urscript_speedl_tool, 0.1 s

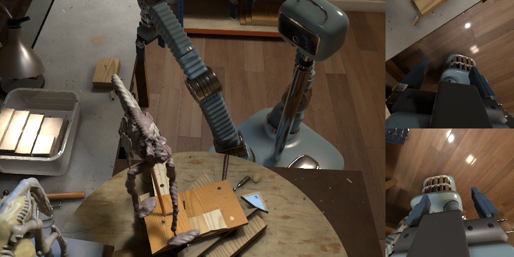R 224 1016 1423, 0 100 0, 74 0 67, 94. L -135 978 1117, -7 100 6, 67 0 74, 94. Camera 1933, 1 79 61, 100 -2 0

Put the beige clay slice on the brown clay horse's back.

speedl(in_tool([0.000, 0.000, 0.000, 0.00, 0.00, 0.00]), a=5) # right
rq_move(0) # right
speedl(in_tool([0.085, -0.229, -0.017, 0.10, 0.37, -0.31]), a=5) # left
rq_move(0) # left
